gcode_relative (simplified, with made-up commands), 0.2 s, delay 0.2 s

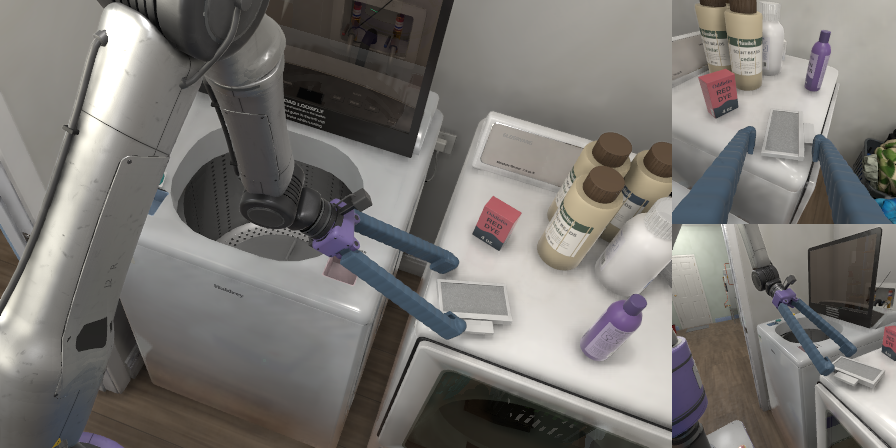R 538 -496 28, 13 -78 -61, -98 -17 0, 110. Camera -91 -329 985, 61 5 -79, 20 -98 9

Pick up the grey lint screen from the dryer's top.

G91 G1 X-0.4 Y-0.2 Z0.4 A0.0 B0.0 C0.0 S70.2
